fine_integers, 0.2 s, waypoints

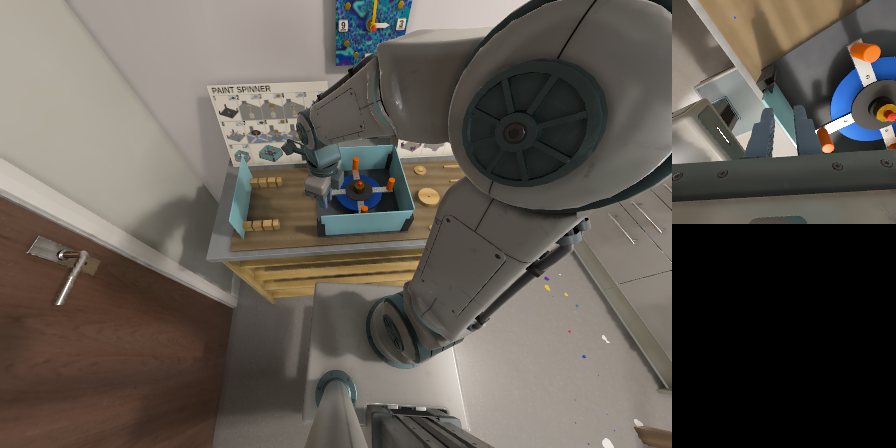R 355 200 175, 0 -1 -100, 95 -33 0, 19. Base. Camera -9 154 661, 51 3 -86, 5 -100 0
35462,19955,17470,25565,18207,-107,1934,0,0,0

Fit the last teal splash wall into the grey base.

35647,24373,17460,27191,15831,-38,1934,20,1,4
